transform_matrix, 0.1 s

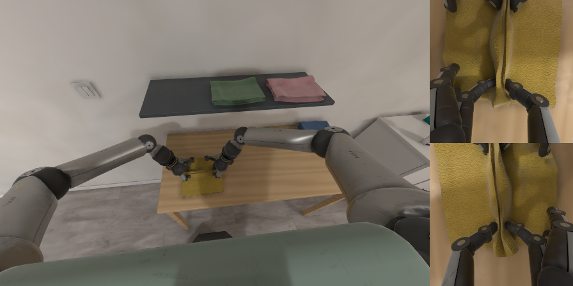R 495 -41 33, 2 37 -93, 100 -1 1, 8, tips 0 -14 143, 23 82 143, 0 12 146, -23 84 143. L 493 99 34, 1 -37 -93, -100 0 -1, 7, tips 0 12 143, 23 -78 145, 0 -13 146, -23 -81 144. Base. Head -6 52. Camera 131 -7 765, 61 -6 -79, -10 -99 0
right matrix: 0.005 1.000 0.017 0.495 0.930 -0.011 0.367 -0.041 0.367 0.014 -0.930 0.033; gripper: 0.008; thumb: 0.000 -0.014 0.143; index: 0.023 0.082 0.143; middle: 0.000 0.012 0.146; ring: -0.023 0.084 0.143
left matrix: -0.005 -1.000 0.009 0.493 -0.929 0.001 -0.371 0.099 0.371 -0.010 -0.929 0.034; gripper: 0.007; thumb: 0.000 0.012 0.143; index: 0.023 -0.078 0.145; middle: 0.000 -0.013 0.146; ring: -0.023 -0.081 0.144
base: 0.000 0.000 0.000
head: -0.105 0.908

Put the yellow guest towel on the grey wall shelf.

right matrix: 0.007 1.000 0.015 0.493 0.930 -0.012 0.367 -0.042 0.368 0.012 -0.930 0.046; gripper: 0.000; thumb: 0.000 0.007 0.132; index: 0.023 0.078 0.145; middle: 0.000 -0.022 0.124; ring: -0.023 0.088 0.141
left matrix: -0.003 -1.000 0.007 0.490 -0.929 0.001 -0.370 0.099 0.370 -0.007 -0.929 0.047; gripper: 0.000; thumb: 0.000 -0.011 0.131; middle: 0.000 0.023 0.123; ring: -0.023 -0.079 0.145
head: -0.103 0.906
